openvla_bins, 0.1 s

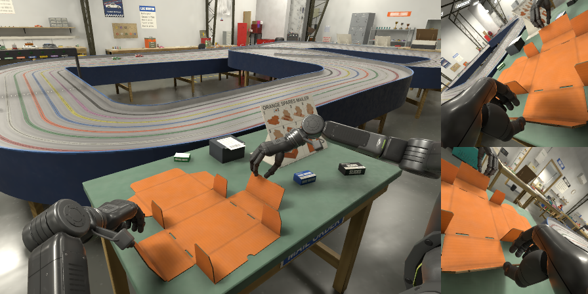R 141 88 887, -30 88 37, -95 -23 -22, 20, tips 20 33 123, 21 68 125, 4 68 126, -12 69 122, -28 71 109. L -205 209 622, 6 75 66, -27 65 -71, 23, tips 18 -31 123, 21 -68 126, 4 -68 125, -12 -69 122, -28 -71 109. Base. Camera 534, 1 -91 -42

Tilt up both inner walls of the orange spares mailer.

120 122 127 132 121 119 65 127 127 128 128 128 128 128 128 128 128 128 128 128 128 128 128 120 133 123 136 137 68 128 129 128 128 128 128 128 128 128 128 128 128 128 128 128 128 128 128
